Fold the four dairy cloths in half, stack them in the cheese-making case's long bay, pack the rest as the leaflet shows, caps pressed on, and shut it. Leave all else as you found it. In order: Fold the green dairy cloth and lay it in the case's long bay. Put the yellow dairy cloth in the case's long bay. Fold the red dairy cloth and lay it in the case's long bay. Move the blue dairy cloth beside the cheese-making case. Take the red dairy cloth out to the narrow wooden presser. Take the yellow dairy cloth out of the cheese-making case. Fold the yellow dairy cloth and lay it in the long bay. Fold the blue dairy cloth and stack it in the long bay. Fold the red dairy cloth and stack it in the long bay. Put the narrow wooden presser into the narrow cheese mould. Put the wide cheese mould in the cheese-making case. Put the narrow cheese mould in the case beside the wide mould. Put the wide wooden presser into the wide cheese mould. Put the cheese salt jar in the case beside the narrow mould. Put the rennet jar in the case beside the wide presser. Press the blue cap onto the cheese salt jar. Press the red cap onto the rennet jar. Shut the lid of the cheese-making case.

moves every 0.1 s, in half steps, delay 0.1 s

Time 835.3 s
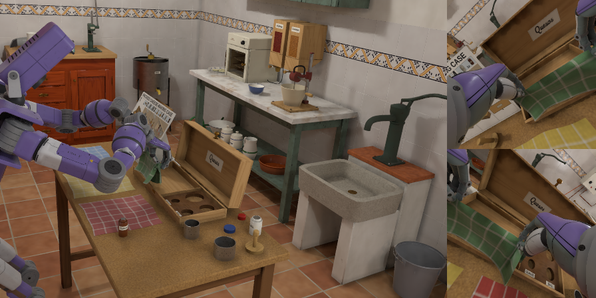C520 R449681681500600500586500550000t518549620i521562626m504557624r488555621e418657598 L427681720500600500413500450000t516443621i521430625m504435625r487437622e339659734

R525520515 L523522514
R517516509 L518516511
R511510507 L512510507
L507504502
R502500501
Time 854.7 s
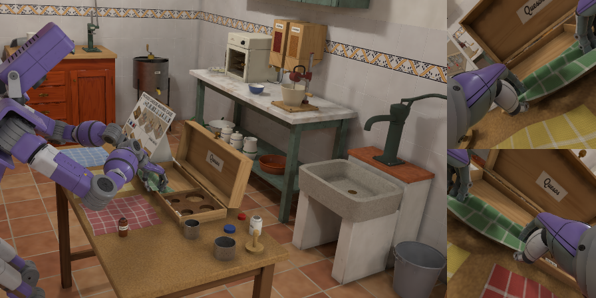C520 R444705679504600502587496550027t515526625i521568626m504568626r488568621e411670591 L424705718508600504413509451027t515474624i521433625m504431625r487436622e329672732

Lr500494500
L500500500
R500500500
Rt500502500i500498500m500498500r500499500 Lt500497500i500501500m500501500r500501500
R500502500m500499500r500494500 L500502500499500502500t500491500i500507500m500507500r500507500
R500504500499500502500t501511498i500494499m500496499r500493500 L499504498t500488500i500512500m500512500r500512500
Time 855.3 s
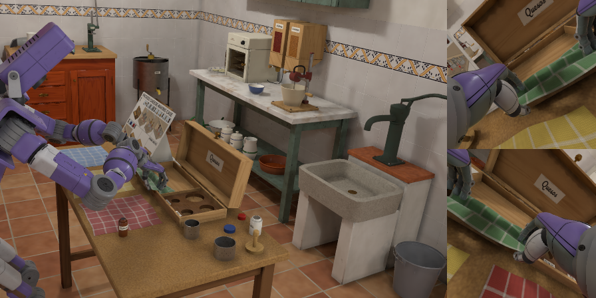C520 R444704679505600503586495550027t515526625i521567626m504568626r488568621e411670591 L424704718508600504413509451041t515481625i521425625m504425625r487424622e329671732

R499508498497500505500t500503500i500497500m500496500r500498500 L497506497496500507500t500493499i500503500m500502500r500506500
R499510498497500505500t500508498i500495499m500497499r500496500 L494508495495500510500t500500499i500501500m500501500r500502500
R499510498497500505500t501515495i500491497m500495498 L494506495496500507500t500498500i500503500m500503500r500503500
R498506499497500505500t502520493i500488496m500494498r500495500 L492504494497500505500t501489497i500509498m500506499r500506500
R498500499t499494502i500504501m500501501r499500500 L493500496t502477493i499515496m500508498r500506500
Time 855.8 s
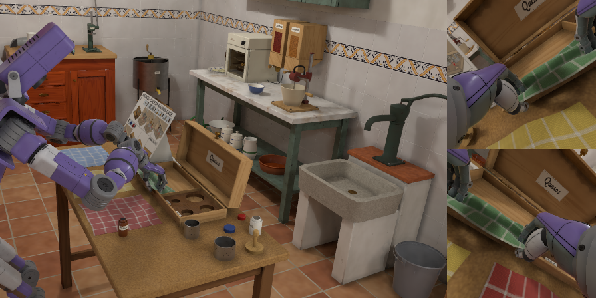C520 R444706678501600501587499550010t516536623i521560624m504563624r488561622e411670591 L423706717502600501413502451025t515472624i521433626m504432625r487433622e330671731

Rt499490503r500504500 L498500499499500502500t503471488i499517494m500509496r500505500
Rt499489503i500505502r500505500 Lt502482493i499512496m500506498
Rt500495501i500502501r500503500 Lt501489496i500509497m500504499r500503500
Rt500499500r500501500 Lt501496499i500505499m501501500
Rt500502499i500499499 Lt499510503i501497501m500497501r500497499
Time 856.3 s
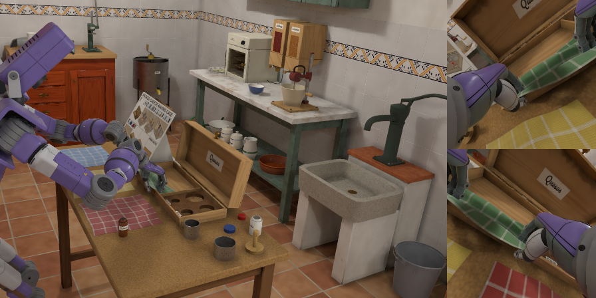C520 R444706678500600500587500550020t515529625i521564626m504563625r487564622e411670591 L422706717500600500413500451006t516460621i520440624m504439624r487439622e330671731

L500500500t499511503i500496501m500497501r500496499
Rt500501500 Lt499512503i500496501m500497502r501495499
Lt500504501i500498501m500499501r500498500
Lt500499500
Li500501500r500501500
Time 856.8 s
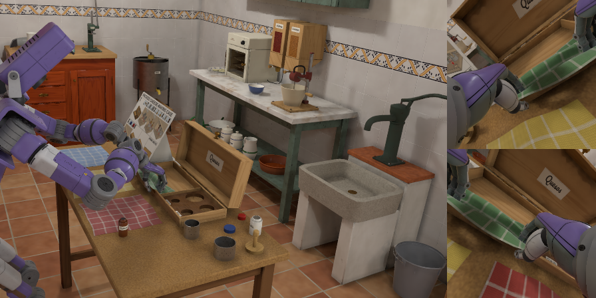C520 R444706678500600500587500550018t515530625i521563625m504563625r487564622e411670591 L422706717500600500413500450019t515471625i521436626m504436626r487435621e330671731

Rt500501500m500499500r500499500 Lt500497500i500503500m500502500
Rt500505500i500496500m500495500r500495500 Lt500494500i500507500m500506500r500505500
hold
Rt500505500m500495500r500495500 Lt500494500i500507500m500506500r500504500
Rt500505500i500496501m500494500r500494500 Lt500495500i500508499m500507499r500505500
Rt500505500i500496501m500494500r500494500 Lt500495500i500509499m500507499r500505500
